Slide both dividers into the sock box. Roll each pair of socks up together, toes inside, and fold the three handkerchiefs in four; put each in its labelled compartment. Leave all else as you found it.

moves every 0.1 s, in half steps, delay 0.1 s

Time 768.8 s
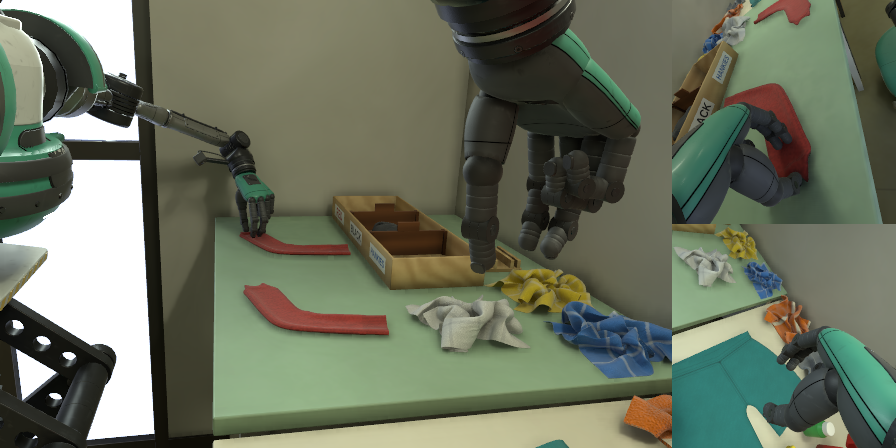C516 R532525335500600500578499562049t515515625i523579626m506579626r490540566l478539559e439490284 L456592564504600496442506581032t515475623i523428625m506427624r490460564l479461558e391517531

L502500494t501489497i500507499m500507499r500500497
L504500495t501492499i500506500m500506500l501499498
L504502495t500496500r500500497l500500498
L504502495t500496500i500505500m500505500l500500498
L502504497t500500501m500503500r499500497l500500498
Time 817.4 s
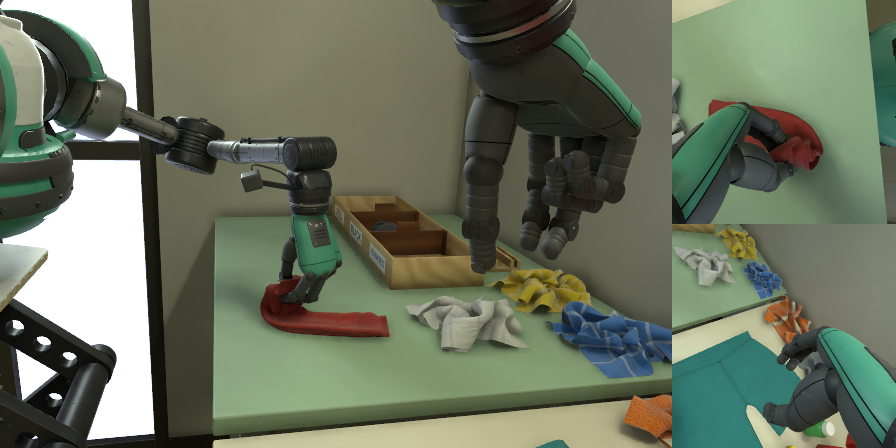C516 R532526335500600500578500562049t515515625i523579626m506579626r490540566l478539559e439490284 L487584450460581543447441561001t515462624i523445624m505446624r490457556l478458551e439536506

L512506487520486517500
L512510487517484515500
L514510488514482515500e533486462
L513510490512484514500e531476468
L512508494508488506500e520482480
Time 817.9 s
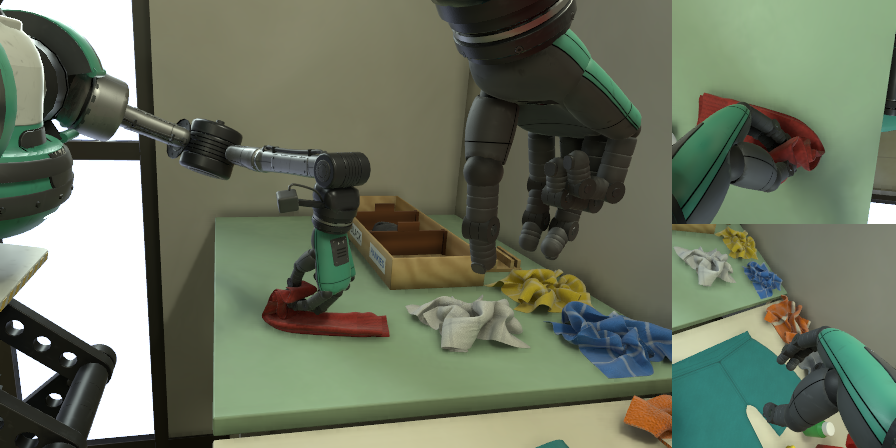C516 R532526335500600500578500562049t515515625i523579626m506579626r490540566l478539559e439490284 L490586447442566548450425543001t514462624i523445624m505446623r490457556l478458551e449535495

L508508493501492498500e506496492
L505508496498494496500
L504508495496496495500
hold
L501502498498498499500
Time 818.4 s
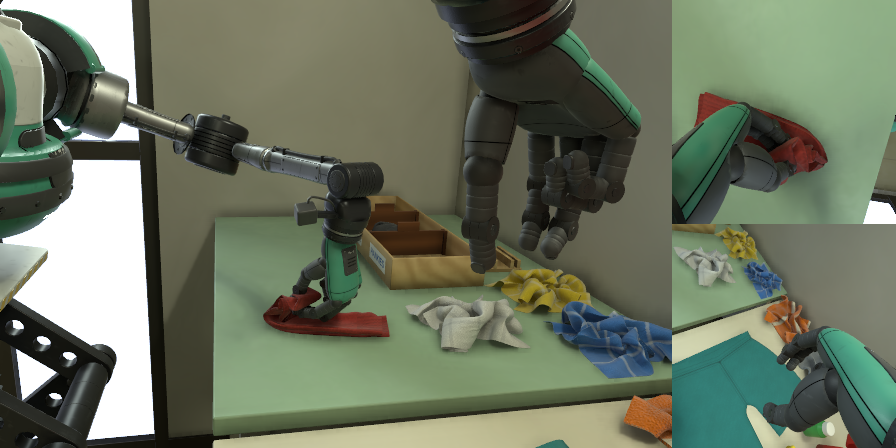C516 R532526335500600500578500562049t515515625i523579626m506579626r490540566l478539559e439490284 L492588446438564545448423538001t514462624i523445624m505446623r490457556l478458551e451533492

hold
hold
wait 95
L500498500496500495500t504474489i499510496m500509496
L500498500491500488500t502485494i500505498m501504498r500501504l500500501
L502498501489500484500t501500499i500497501m501496501r500504506l501502506
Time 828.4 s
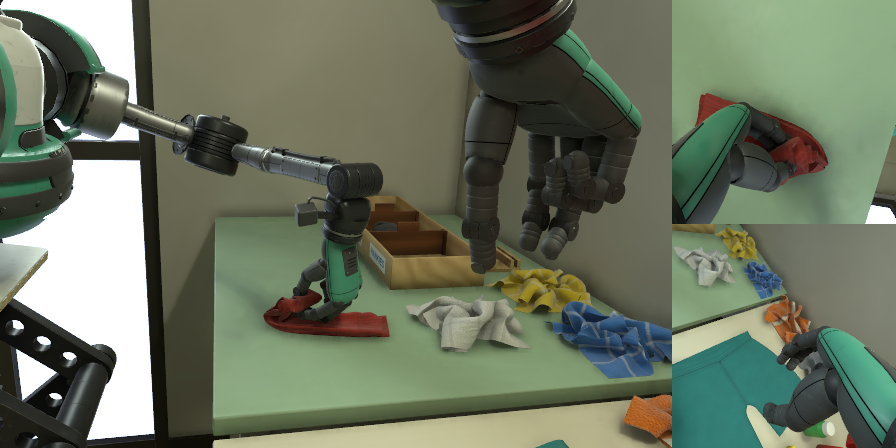C516 R532526335500600500578500562049t515515625i523579626m506579626r490540566l478539559e439490284 L492588445438566544447424538001t514462624i523445624m505446623r490457556l478458551e451534493

L503498500487500483500t500504500i500496501m501495501r500502509l501502507
L500498500485500479500t500508500i500493501m500492501r500501506
L497498500483500475500m500495501l500501503
L497496500482500474500i500496500m500496500r500500502
L499496502480500473500t500502500i500497500m500498500r500500501
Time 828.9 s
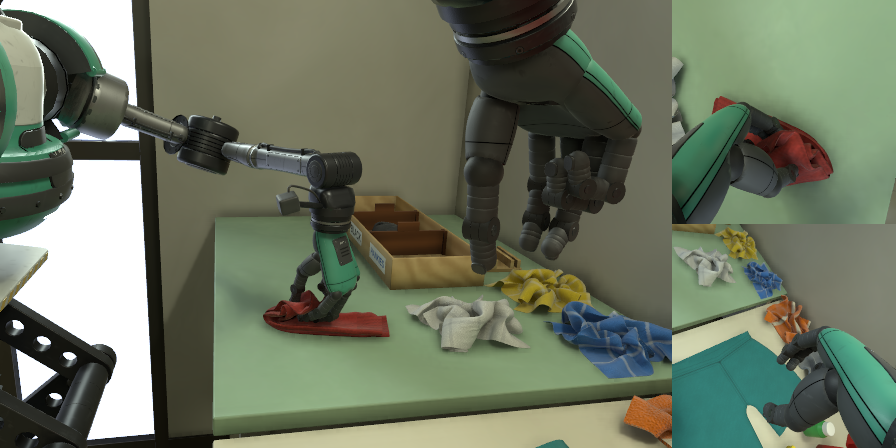C516 R532526335500600500578500562049t515515625i523579626m506579626r490540566l478539559e439490284 L493588445451579536435439546015t515469624i524438625m506438625r490460565l479460559e445535501

L499496502479500475500
L498496503479500475500t500502500i500498500m500498500
L496498502481500476500
L496498502480500473500
L496498502480500473500
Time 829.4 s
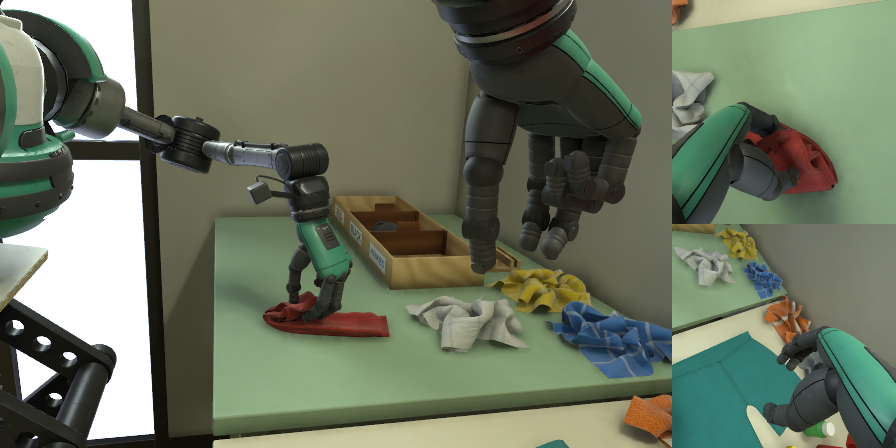C516 R532526335500600500578499562049t515515625i523579626m506579626r490540566l478539559e439490284 L493588445471593521424464554021t515471624i524435625m506435625r490460566l479461559e434536511

L495498504479500472500
L492500504479500472500
L491500506479500472500t500501500i500499500
L492502507479500472500
L494502505479500472500m500499500
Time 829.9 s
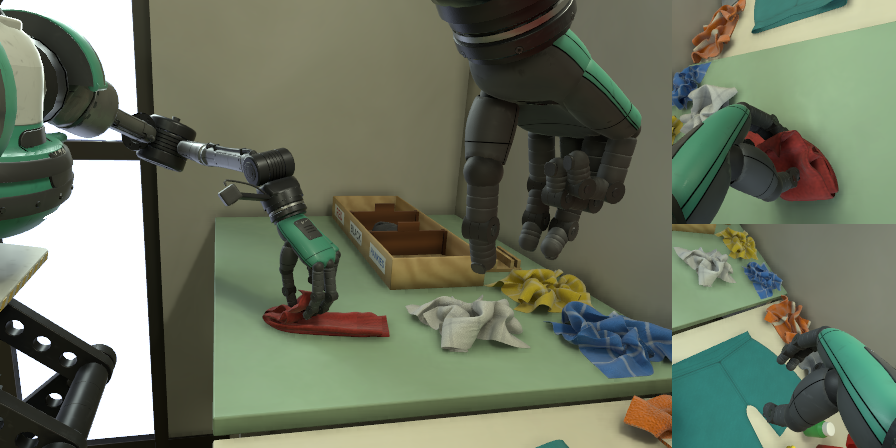C516 R532526335500600500578499562049t515515625i523579626m506579626r490540566l478539559e439490284 L493588445494600504419493558022t515472624i524434625m506434625r490460566l479461559e419537520

L492502504479500472500
L492500504482500474500
L495502504487500483500
hold
hold
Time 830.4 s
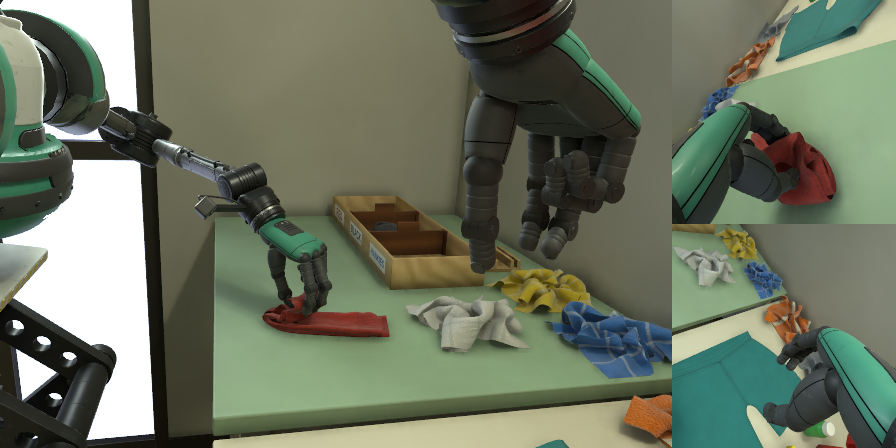C516 R532525335500600500578499562049t515515625i523579626m506579626r490540566l478539559e439490284 L492588445516598489421520558024t515472624i524434625m506433625r490460566l479461559e407536525

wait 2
Lt501501501
L500504500
L501508498
L501510498
L501508498
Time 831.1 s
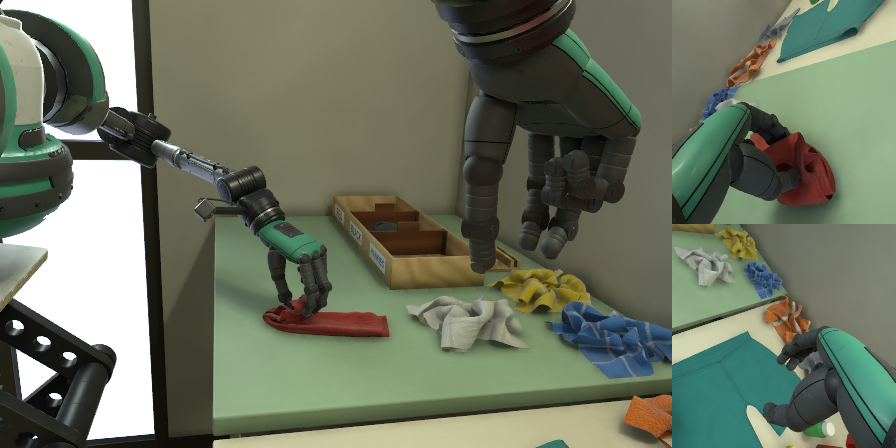C516 R532526335500600500578499562049t515515625i523579626m506579626r490540566l478539559e439490284 L492589445517598488421520557024t515473625i524434625m506433625r490460566l479461559e406536524

L501508498
hold
hold
L500506500t501500500
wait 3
L501494498502500501500t500502500i500499500m500499500
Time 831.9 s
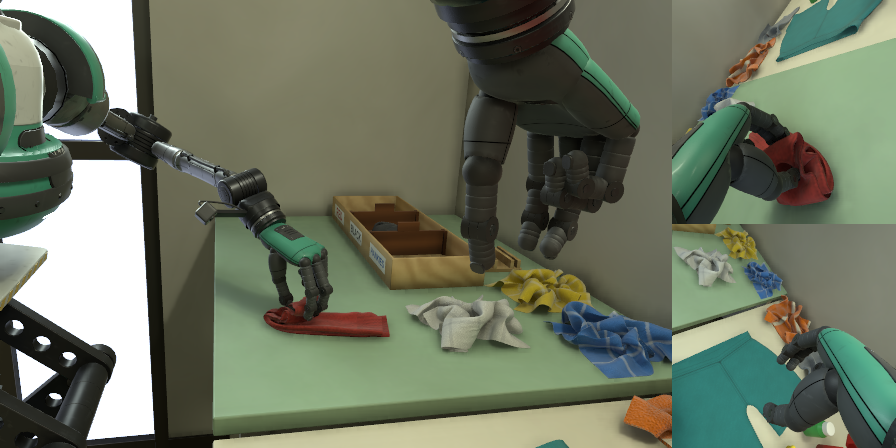C516 R532526335500600500578499562049t515515625i523579626m506579626r490540566l478539559e439490284 L493590445517598488421520557024t515472624i524434625m506433625r490460566l479461559e407536524

L501482498504500505500t500504500i500497500m500497500
L501472498505500506500t500505500
L501468498504498508500t500504500
L498472499504500508500t500503500i500497500m500497500
L497478500505500506500i500497500
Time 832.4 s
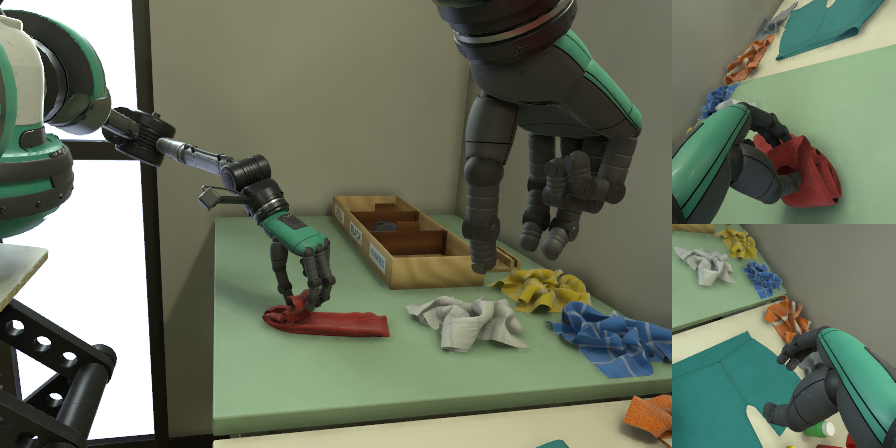C516 R532526335500600500578500562049t515515625i523579626m506579626r490540566l478539559e439490284 L493584445512599491419515557032t515477624i524431625m506431625r490460566l479461559e409535524

L496484502505500506500t500503500i500496500m500496500
L499486502505500506500t500502500
L499486502505500506500t500505500i500495500m500495500
L499486502505500506500
L497490500
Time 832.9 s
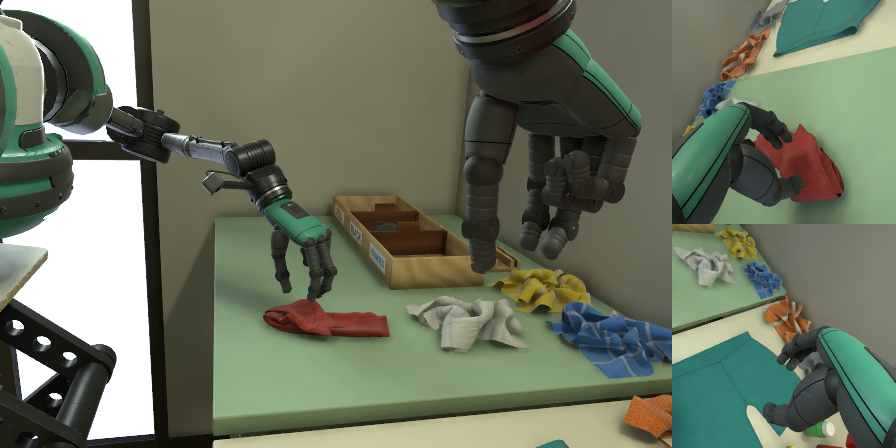C516 R532526335500600500578500562049t515515625i523579626m506579626r490540566l478539559e439490284 L492581446506600496419508558042t515482624i524424625m506424625r490460566l479461559e412534524

hold
hold
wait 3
L500502500502500501500
L503506500502500504500
L506510499502500504500
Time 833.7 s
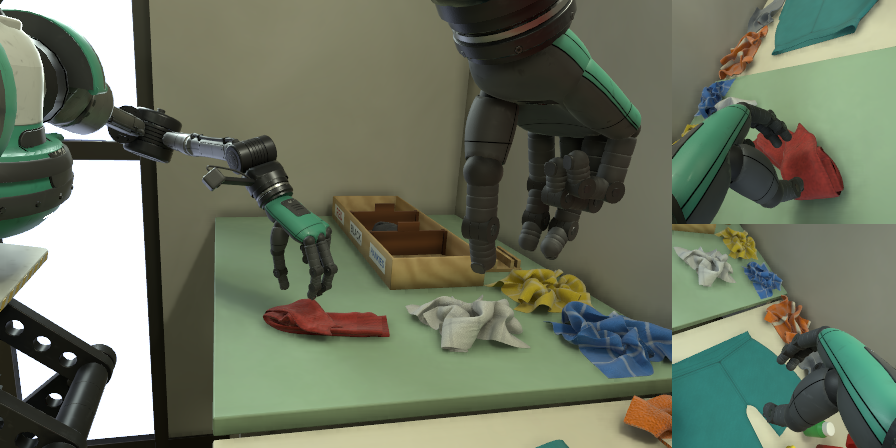C516 R532526335500600500578500562049t515515625i523579626m506579626r490540566l478539559e439490284 L492580446504600497419505558045t515483624i524423625m506423625r490460566l479461559e413534524

L506512499502500504500
L504512501504500505500
L503510500t500502500i500499500m500498500
L503510500503500502500i500498500
L506512499502500504500
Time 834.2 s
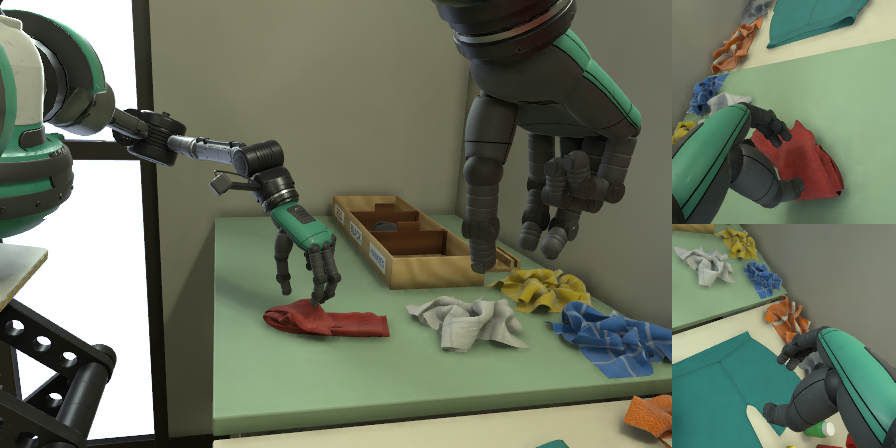C516 R532526335500600500578500562049t515515625i523579626m506579626r490540566l478539559e439490284 L493583446501600499419501558047t515484624i524422625m506422625r490460566l479461559e415535522

L506512499504500505500i500499500
L506510499504500505500
L504510501505500504500
L503510500
L501512498502500501500
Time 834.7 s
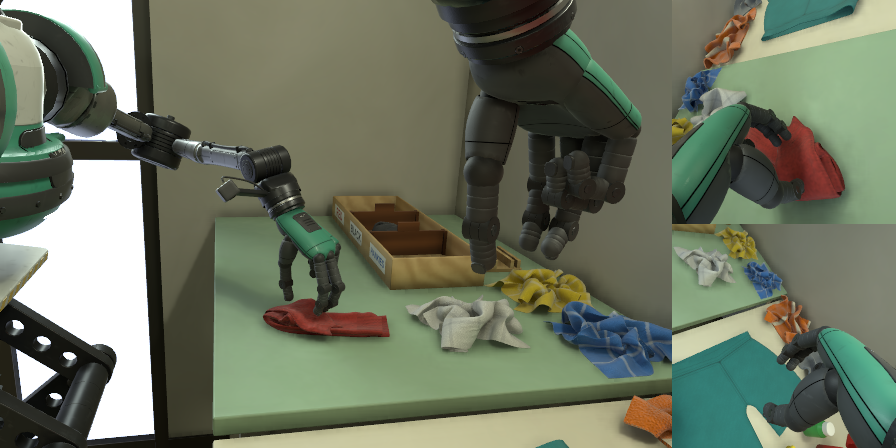C516 R532526335500600500578500562049t515515625i523579626m506579626r490540566l478539559e439490284 L494586446497600502419496558049t515485624i524421625m506421625r490460566l479461559e418536520

L500512500
L500512500
L499512502
L500512500
L500510500t500498500i500501500
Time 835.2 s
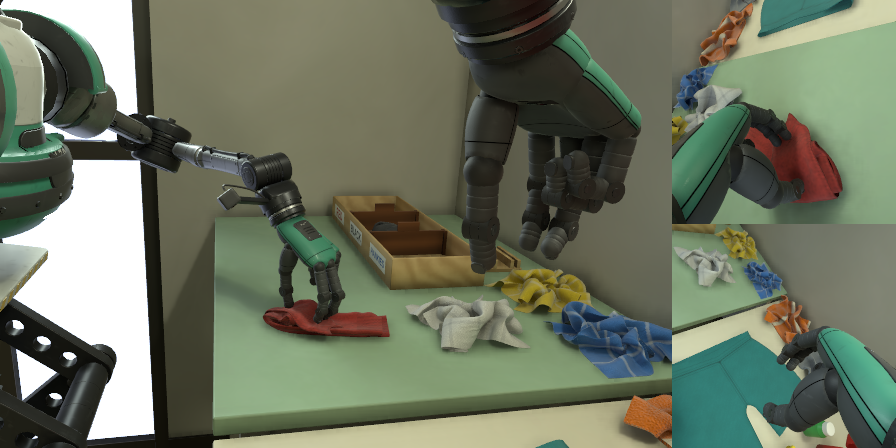C516 R532526335500600500578500562049t515515625i523579626m506579626r490540566l478539559e439490284 L494589446496600503419495558049t515485624i524421625m506421625r490460566l479461559e418538520

L500506500t501492499i500504499m500503499r500500499l500500499
L498502503500500503500t501483497i499508499m500507498r500500497l500500498
Lt502475494i499512498m500512497l501500497
L496498502503500502500t502475493i499513498m500513497r500500497
Lt501484496i499510499m500510499r500500497l501499497
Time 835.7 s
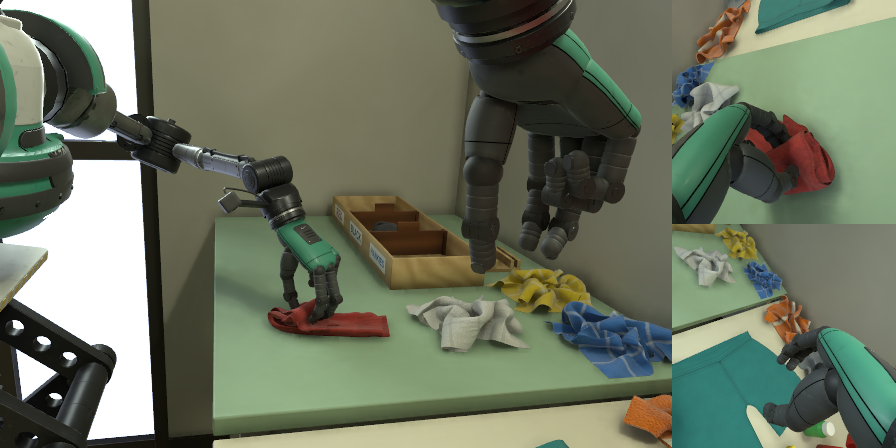C516 R532526335500600500578500562049t515515625i523579626m506579626r490540566l478539559e439490284 L494590446495600503419494558019t516465621i523432624m506431623r490460563l479461557e418538520

L497498500502500501500t500494499i500506499m500506500r500500497
L499500502500500503500t500501502i500504500m500503501r500500497l500500498
L498500503t499504502i500502500m500501501r500500497l500500498
L496500502502500501500t499505503i500501501l500500498
L496500502503500502500t499505502m500500501r500499498l500499498
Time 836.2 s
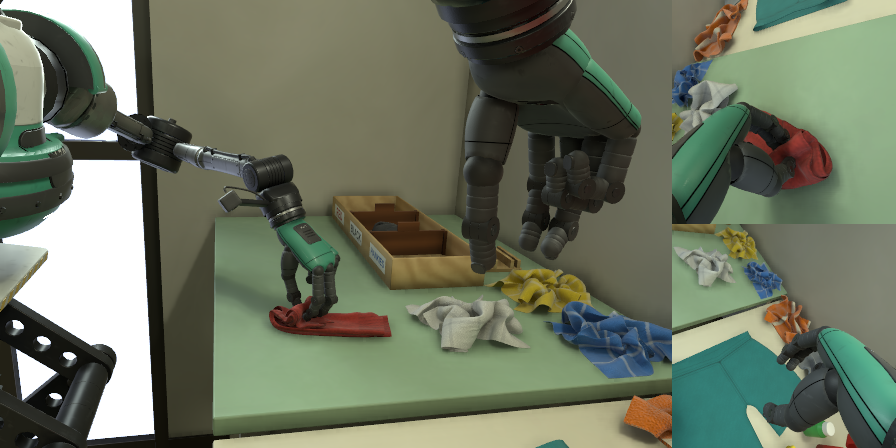C516 R532526335500600500578500562049t515515625i523579626m506579626r490540566l478539559e439490284 L493590447494600504419492558007t516460621i523438624m506437623r490460559l479460553e419538520

Lt499505502i501500501
L499498502500500503500t500499500i500502500m500502500r499498500l500499500
L496500502500500503500t500498500r499498499l500499500
Lt501493498i500504499m500504499
L496500502503500502500t501488496i499507498m500506498
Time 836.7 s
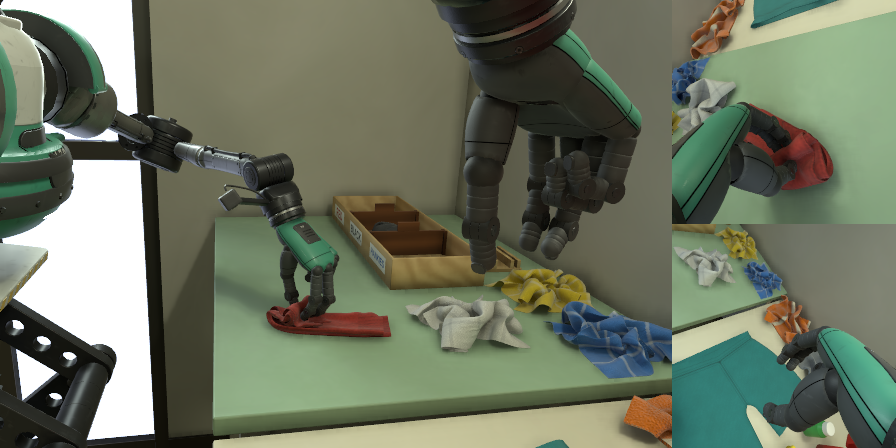C516 R532526335500600500578500562049t515515625i523579626m506579626r490540566l478539559e439490284 L492590447492599506419490558008t516462622i523439625m506439624r490458557l478459552e419538519

Lt502483493i499509497m499509497
L497498500t502481492i499510496m499509496
L497500500500500503500i499511496m499509496l500500499
L498500503t502481491r500499499
L498500503502500504500t502480491m500509496
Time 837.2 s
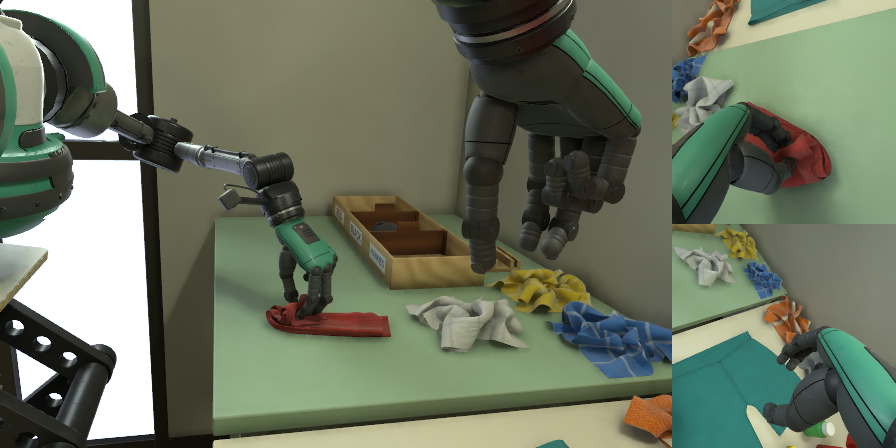C516 R532526335500600500578500562049t515515625i523579626m506579626r490540566l478539559e439490284 L492590447490599507419488558002t516459622i524441624m506442623r490458557l478459551e419537519

Li498511496
L497498500i498512496m500510496
hold
Lt502480491
L500500500t502479491i497512496m499510496
hold
Li497513495m499511495
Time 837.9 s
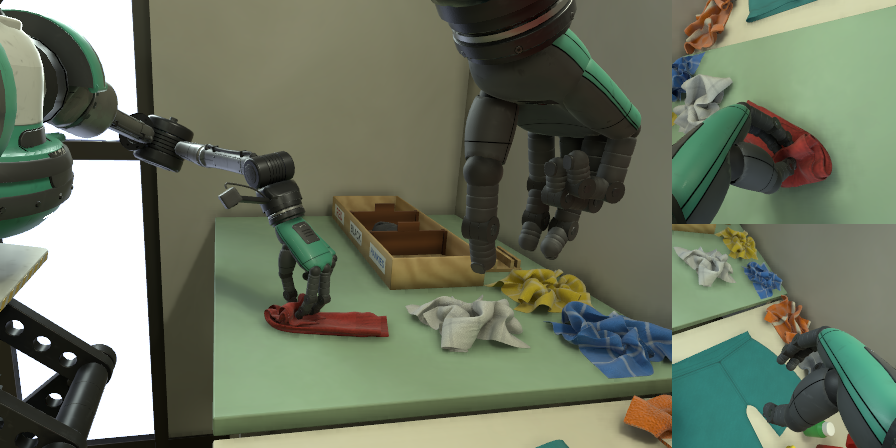C516 R532526335500600500578500562049t515515625i523579626m506579626r490540566l478539559e439490284 L491590448489599508419486558002t516459622i524441625m506443624r490457556l478459551e419537519

Lt502478490
Li498514495
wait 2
L496494502502500501500
L494484505503502502500
L490478507503502502500
L490478507504500505500t502477490
L490480507508500513500
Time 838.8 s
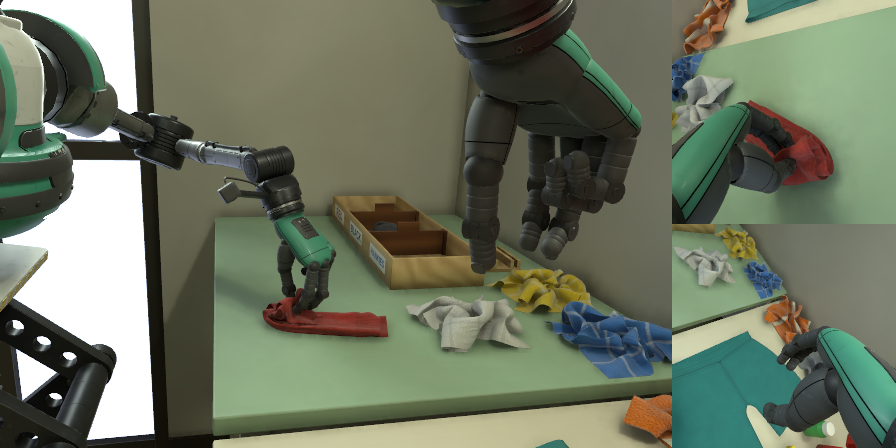C516 R532526335500600500578500562049t515515625i523579626m506579626r490540566l478539559e439490284 L490588449488599509420484558002t516459623i524442625m506443624r490457556l478459551e419536520

L491480508515500521500m500511495
L492480507520500527500t502477489i497514495
L491482506523500529500m499512495
L493486502522500531500t502476489
L497492500522500531500e556488464
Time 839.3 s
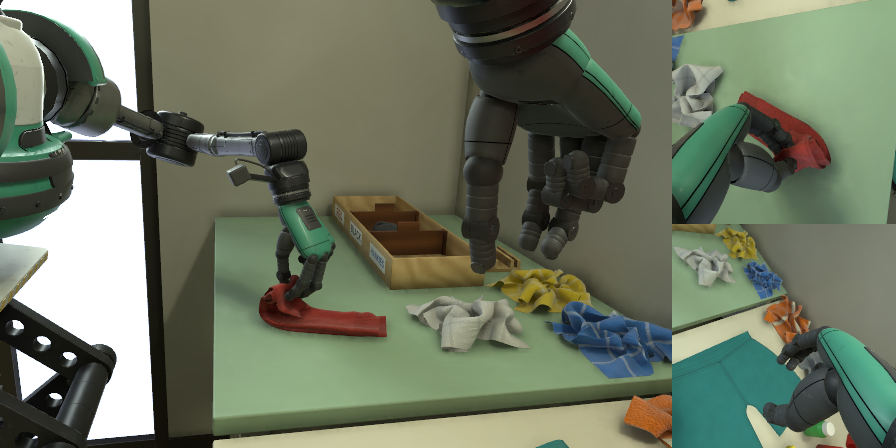C516 R532526335500600500578500562049t515515625i523579626m506579626r490540566l478539559e439490284 L487583451471593521424464555002t516460623i524442625m507444624r490457556l478459551e427534517

L501496498523500529500i497514494
L504496498523500529500
L502498497523500529500t502475488
L504498498521500528500m500511494
L503498500515500521500
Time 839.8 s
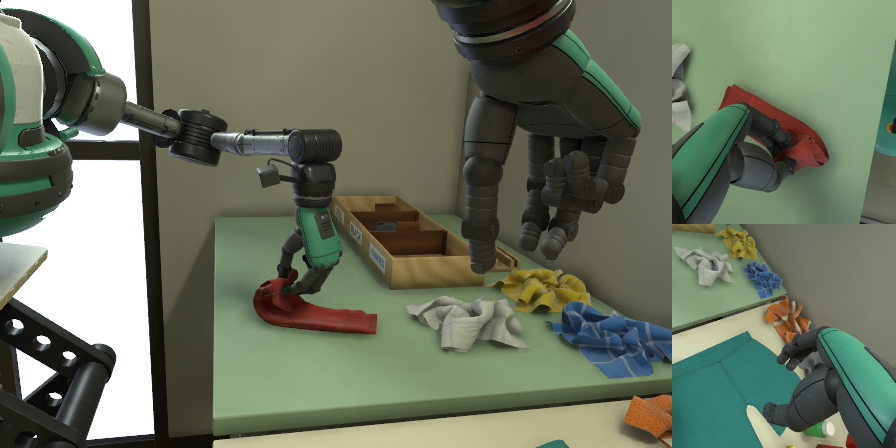C516 R532526335500600500578500562049t515515625i523579626m506579626r490540566l478539559e439489284 L486581451448577537438436545001t516460623i523443625m506445624r490457556l478459551e441532507

hold
hold
hold
L493500502507502508500e512488494
L486502505514502518500e522476487
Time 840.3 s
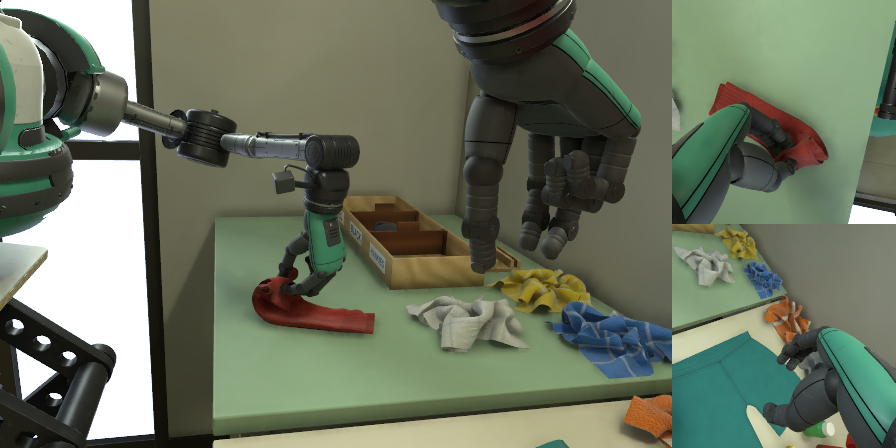C516 R532525335500600500578500562049t515515625i523579626m506579626r490540566l478539559e439490284 L486580452441569542444428541001t516460623i523443625m507445624r490457556l478459551e445532502

L485502507518500523500e527470480
L485502507516500522500e525474479
L491506506513498517500e519480484
L496512502508496509500e513488490
L502512501505494504500e509492492
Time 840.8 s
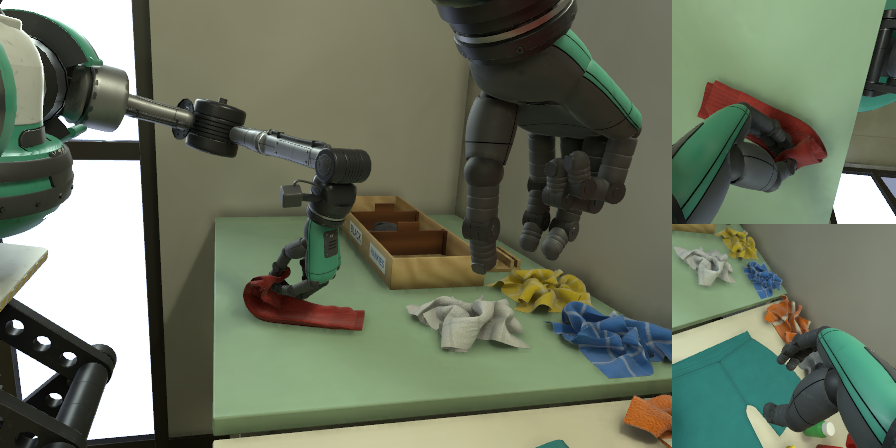C516 R532526335500600500578500562049t515515625i523579626m506579626r490540566l478539559e439490284 L483581453431553550457415531001t516460624i523443625m507445624r490457556l478459551e450526499

L503512500502494504500e506494492
L510510497499494502500e507496490
L516508495498492499500
L520504493500490497500
L520504493498490496500
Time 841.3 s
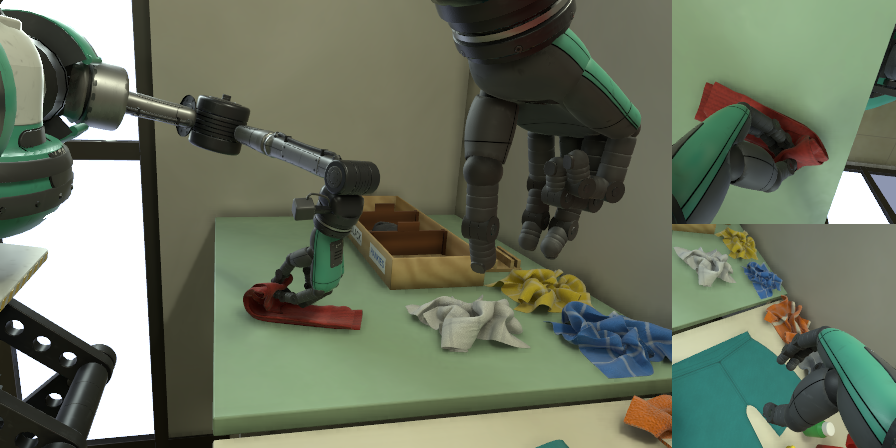C516 R532526335500600500578499562049t515515625i523579626m506579626r490540566l478539559e439490284 L484583453427551546457414527001t516461624i523443625m507445624r490457556l478459551e452525496

L519504494496492495500
L515504496496492492500
L514504495496492492500
L512506497496492489500
L510508497494494488500
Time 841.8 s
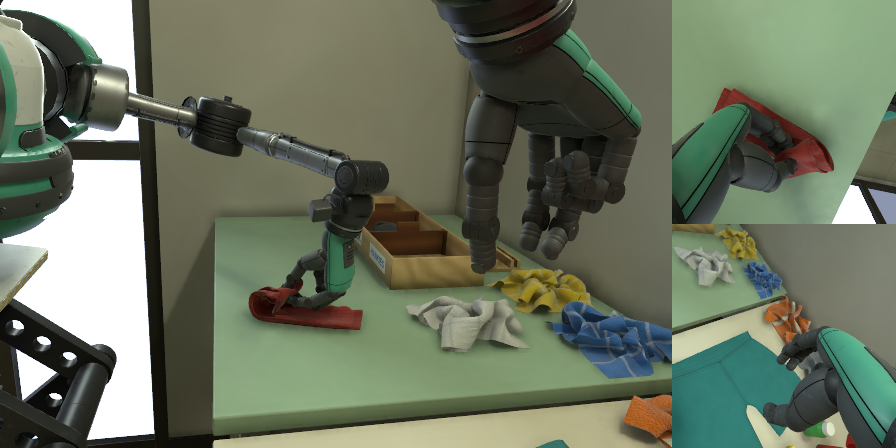C516 R532526335500600500578500562049t515515625i523579626m506579626r490540566l478539559e439490284 L489585451427555539451417526001t516461624i523443625m507445624r490457556l478459551e452525495

L504508501494496488500
L501506498492498487500
L501506498494498488500
L500504500496498492500
hold
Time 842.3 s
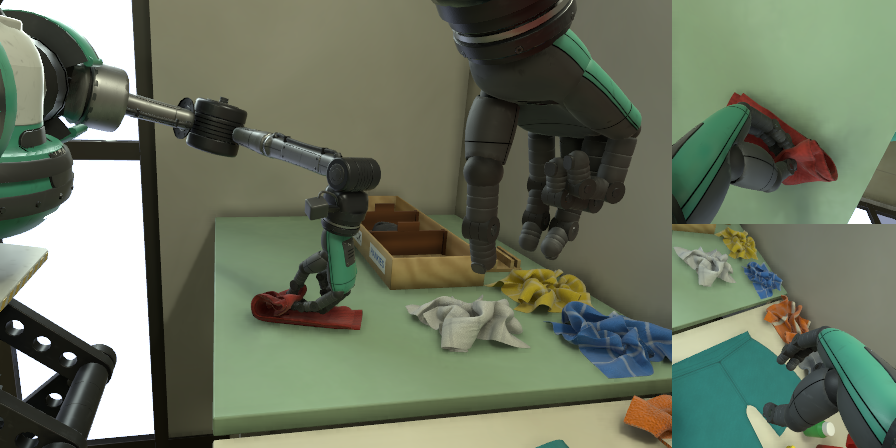C516 R532526335500600500578500562049t515515625i523579626m506579626r490540566l478539559e439490284 L491587450432565534442424528001t516460623i523443625m507445624r490457556l478459551e450526499

hold
hold
L500500500498500493500t502477490i498512496m498510496l500500501
L497502500494500488500t501488495i499506498m499504498r500500503l501501503
L497502500492500484500t500501500i501500500m500498500r500504506l501502507
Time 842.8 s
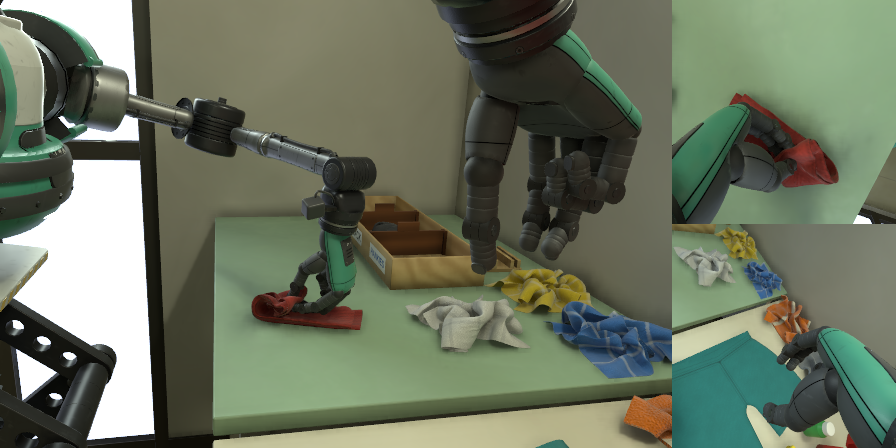C516 R533526335500600500578500562049t515515625i523579626m506579626r490540566l478539559e439490284 L491588450434568532439427529002t516460623i523443625m506444624r490457556l478459551e449526500

L496502502492500484500t499505501i501498500m501496501r500503508l500501505
L496502502490500480500t499506501i501497500m500496501l500501503
L496502502488500476500t499505501i500497500m500497501r500499503l500500502
L494500501487500473500i500499500m500499500r500500502
L494500501486500472500t500501500l501500502
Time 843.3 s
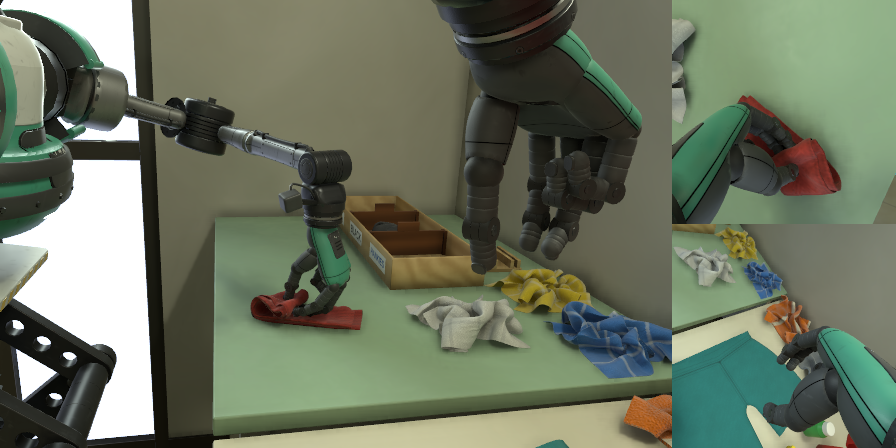C516 R532526335500600500578500562049t515515625i523579626m506579626r490540566l478539559e439490284 L490589450447581526427441535013t515467625i524440625m506439626r490460565l478461558e443527507

L493500502486500472500t500499500
L495502504486500475500i500499500
L496500502486500475500
L496502502486500472500t500501500i500498500m500499500
L496500502485498469500e449496532
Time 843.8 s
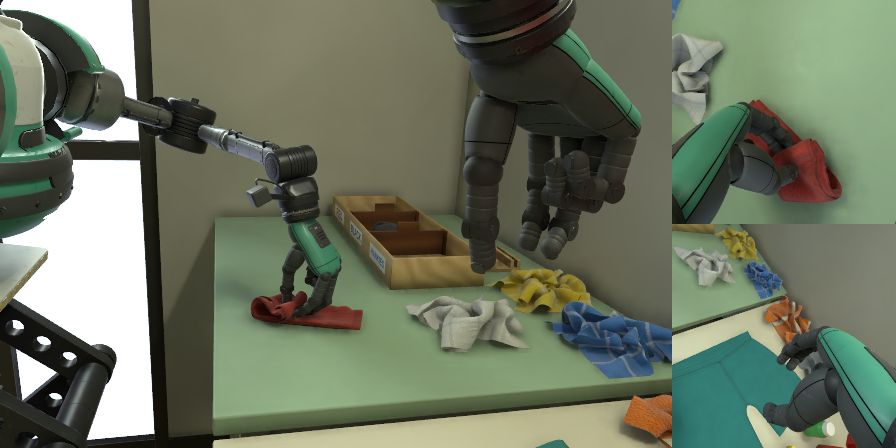C516 R532526335500600500578500562049t515515625i523579626m506579626r490540566l478539559e439490284 L490589450468593516416464541013t515467625i524439625m507439625r490460566l479461559e432528516

L493500502484500468500t500502499m500498500
L496498502484500468500t501502499i500499500
L496500502484500468500t501503499i500499500m500498500
L496500502482500467500t501503500i500498500m500498500
L496500502484500468500t500503500i500497500m500497500
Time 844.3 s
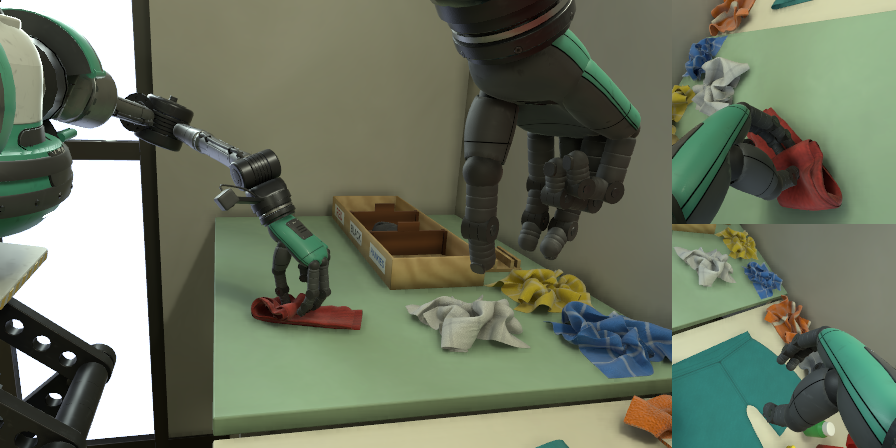C516 R532526335500600500578500562049t515515625i523579626m506579626r490540566l478539559e439490284 L490589450495600503410494543019t515471624i524437625m507437625r490460566l479461559e419527523

L496500502486500472500t500503500
L497498500489500477500t500503500i500497500m500498500
L499498502491500481500
L500498500492500484500
L500500500493500490500t501501501
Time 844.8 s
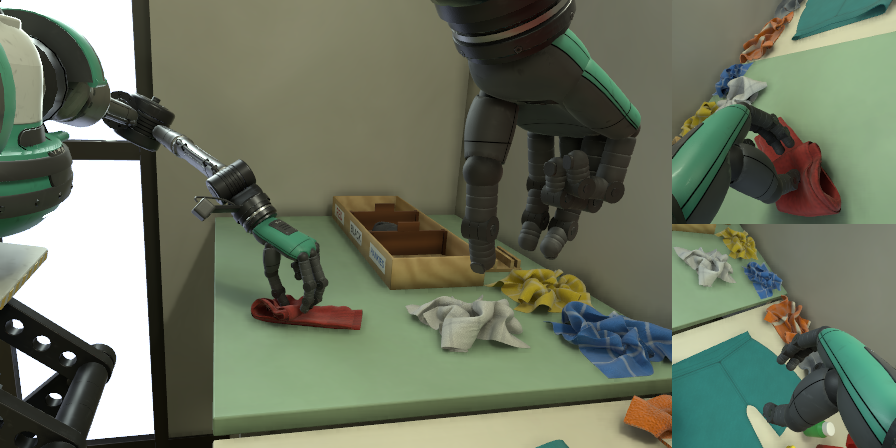C516 R532526335500600500578499562049t515515625i523579626m506579626r490540566l478539559e439490284 L490589450516598493411517543026t515474624i524433625m507434625r490460566l479461559e408528527

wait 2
Lt501499500
hold
L500502500
L500506500t501499500
hold
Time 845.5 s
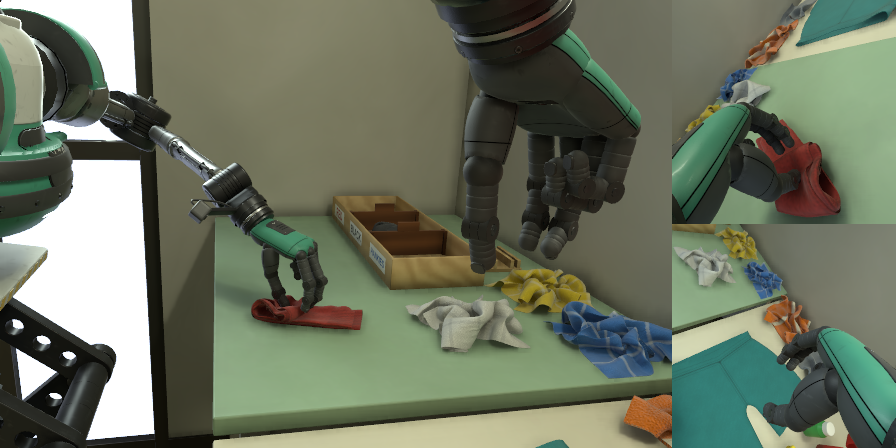C516 R532526335500600500578499562049t515515625i523579626m506579626r490540566l478539559e439490284 L490589450519598491412521543026t515474624i524433625m507434625r490460566l479461559e406528527

L501506498
hold
L503506500
L502506501
L500508500
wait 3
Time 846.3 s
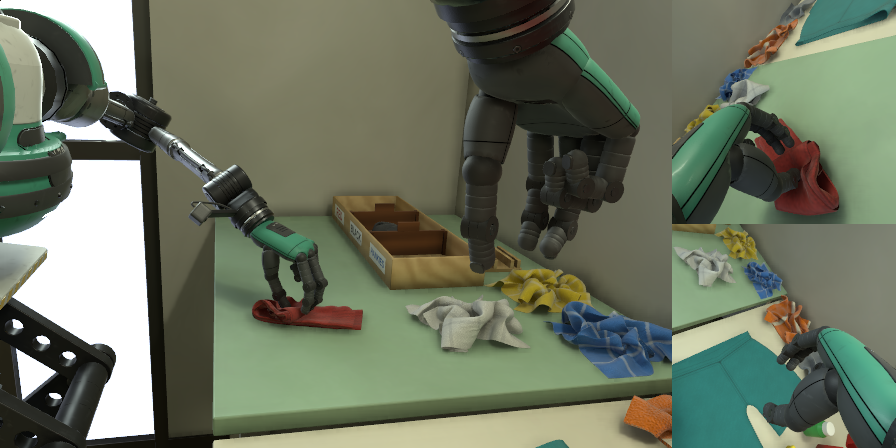C516 R532525335500600500578499562049t515515625i523579626m506579626r490540566l478539559e439490284 L491589450519598491412521543024t515473624i524433625m507434625r490460566l479461559e406528527

L503494500502498504500t501503501i500499500m500498500
L503482500505498506500t501504501i500497500m500497500
L504472498504500508500t501505501m500497500
L501470498504500508500t500504500
L497472500504500508500t500504500i500497500m500497500
L493480502504500508500t499501499i500499500m500498500
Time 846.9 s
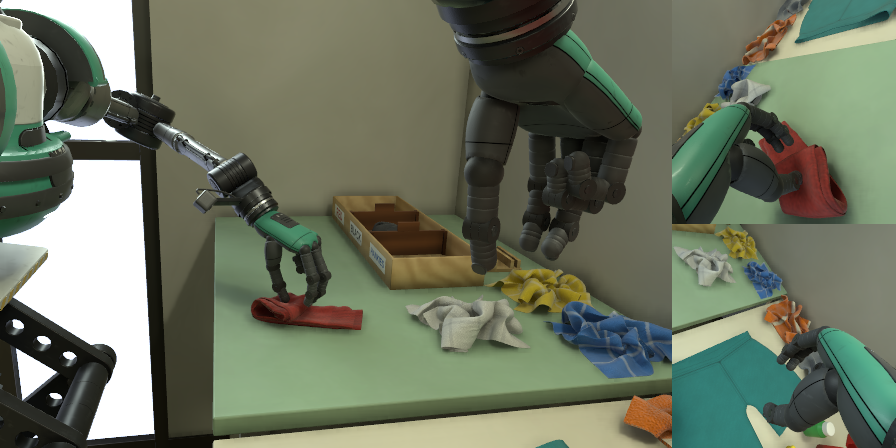C516 R533526335500600500578500562049t515515625i523579626m506579626r490540566l478539559e439490284 L491585450514599494411515542032t516477625i524430625m507430625r490460566l479461559e408527527

L492484504504500508500t499503500i500496500m500496500
L494484505504500508500t499501500i500498500m500498500
L492484504504500508500t500504500i500495500m500495500
L492486504504500508500
hold
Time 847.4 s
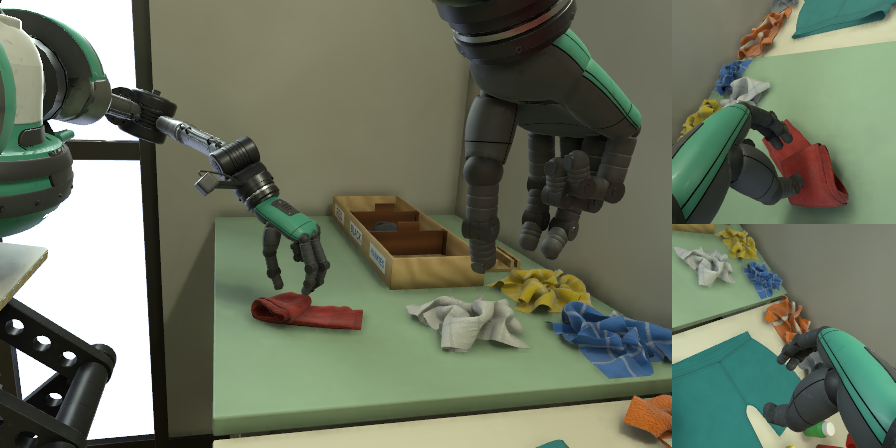C516 R532526335500600500578500562049t515515625i523579626m506579626r490540566l478539559e439490284 L489581451507600497410508543040t515480625i524426625m507426625r490460566l479461559e409524527

L497496500
Lt500501500
hold
hold
L495504504498502499500t500501500i500499500m500499500
L488510506498504496500t500502500i500498500m500498500
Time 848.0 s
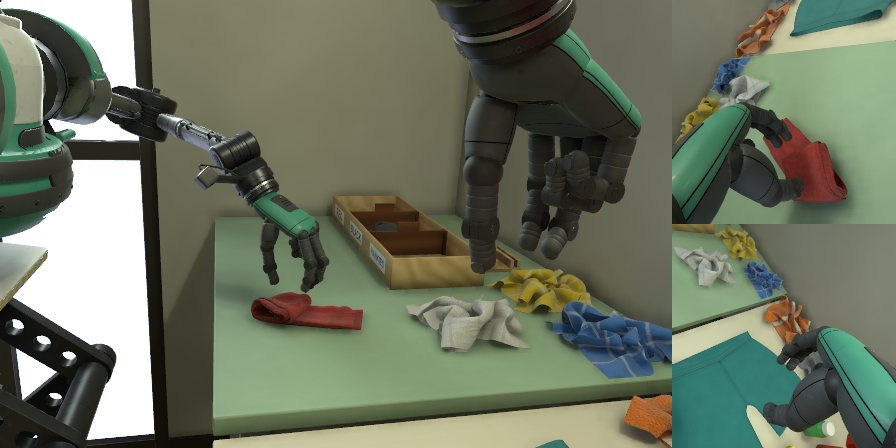C516 R532526335500600500578500562049t515515625i523579626m506579626r490540566l478539559e439490284 L488580451505600498410505543045t515483625i524423625m507423625r490460566l479461559e410524528

L484514508498506496500t500503500i500497500m500497500
L484512508498506496500
L486512509498506496500t500503500i500497500m500497500
L484512508498506496500
L484512508498506496500t500504500i500497500m500497500
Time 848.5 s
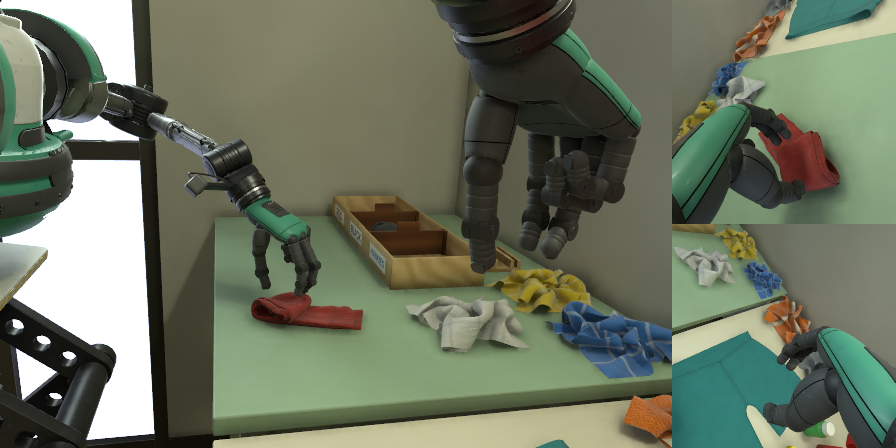C516 R532526335500600500578500562049t515515625i523579626m506579626r490540566l478539559e439490284 L485583453508600496412509547053t515487625i524419625m507419626r490460566l479461559e404523529

L484512508496504495500
L489522504
L496530502
L500534500
L500530500
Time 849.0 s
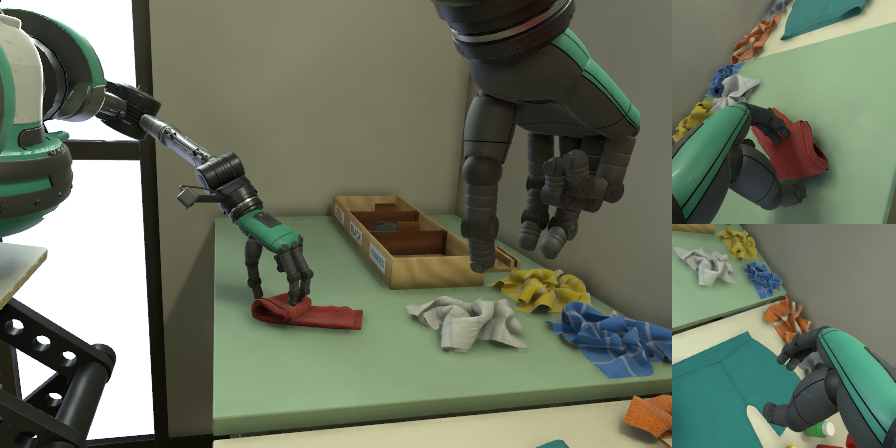C516 R532525335500600500578499562049t515515625i523579626m506579626r490540566l478539559e439490284 L482588454511599494414512549058t515490625i524417625m507417625r490460566l479461559e400523530

L500520500
hold
Li499500500m499500500
hold
hold
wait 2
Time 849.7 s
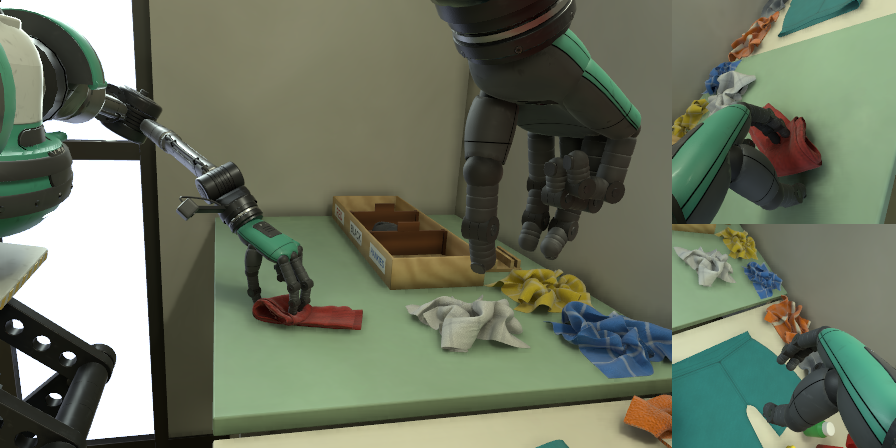C516 R532526335500600500578499562049t515515625i523579626m506579626r490540566l478539559e439490284 L482591454511599494414513549059t515490625i523416625m506416625r490460566l479461559e401524529

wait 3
L500504500
hold
Lm501500500
hold
hold
Li501500500
L499502502
hold
hold
Lm499500500
L500502500i499500500
Lt500497500i499503500m500503500
L503502500500500503500t500495500m500502500
L504502498t500498500i500502500
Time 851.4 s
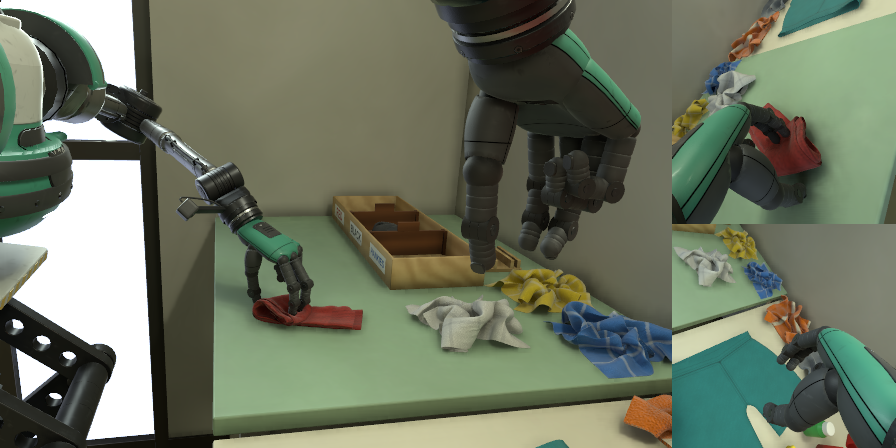C516 R532526335500600500578499562049t515515625i523579626m506579626r490540566l478539559e439490284 L482591454511599494414513549058t515490625i524417625m506416625r490460566l479461559e401524529

L504502498502500504500t500497500i500502500m500502500
L504502498t501490499i500506500m500506500r500499498l500500498
L506502499t500496500i500505500m500504501r500499500l500501500
L506504499t500497500i500505500m500504501r500500501l500500501
L504504498i500501500m500501500
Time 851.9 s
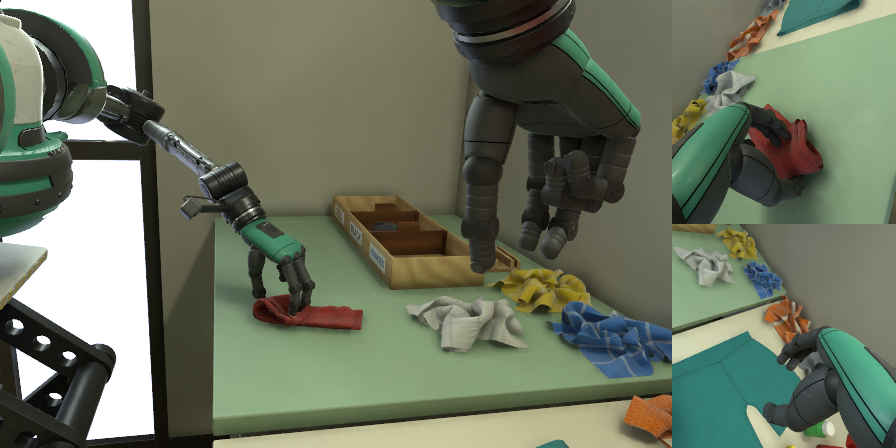C516 R532526335500600500578499562049t515515625i523579626m506579626r490540566l478539559e439490284 L483591453510599494414511549044t516481624i524422625m506421625r490459565l479461558e402525529

L504502498t500488498i499506499m500505499r500500499l500499499
L504502498t501477495i499511499m500510498r500500497l501500497
L504504498t502472492i499514498m500513497l501500497
L504504498t502479493i499513498m500512497r500500497l501500497
L504502498t501488496i499511498m500510498r500500497
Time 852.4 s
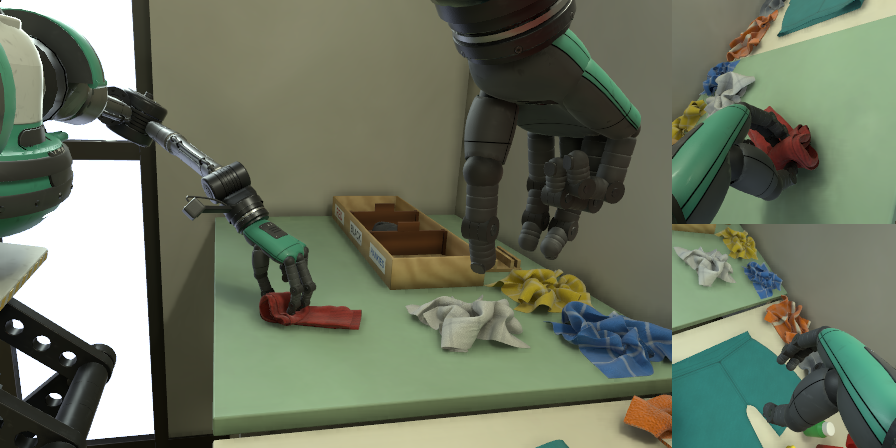C516 R532526335500600500578500562049t515515625i523579626m506579626r490540566l478539559e439490284 L485591453510599494414511549015t516461620i523432624m506431623r490460564l479461557e404526528

L503502500t500496499i499508498m500506499r500500497l500500498
L503502500t500497500i500507499r500500497l500500498
L506502499m500505500l500499498
L506502499t500495499r500499497l500499498
L506504499t500493498i499507498m499506499l500499498
